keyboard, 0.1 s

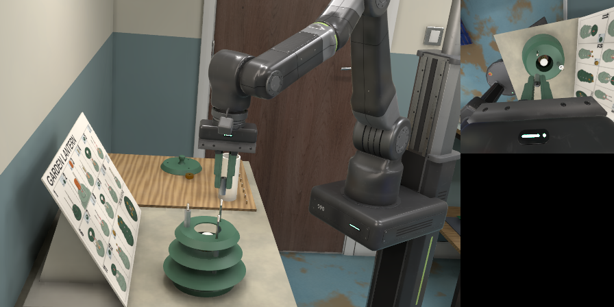R 24 431 1035, 0 100 1, -100 0 0, 12. Base. Camera 1478, 3 34 94, 100 -9 0

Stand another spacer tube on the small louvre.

> f8 s9 q1 x5
